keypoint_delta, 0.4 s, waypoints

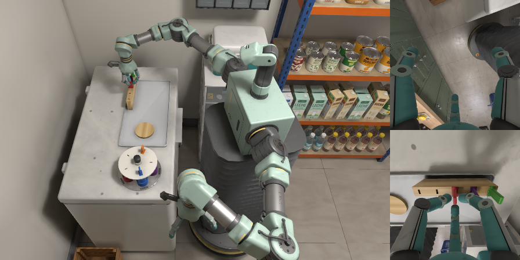R -315 1155 1213, 0 100 0, 50 0 86, 17, tips 0 -16 147, 14 8 147, -14 9 147. L 17 986 382, 0 100 0, -21 0 98, 142, tips 0 82 147, 71 -41 147, -71 -41 147. Base. Camera 1275, 3 79 61, 100 -3 0

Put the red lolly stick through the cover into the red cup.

R500507500508500515491500485t500507500i494496500m506496500 L500500500500500500500500500 B500500500
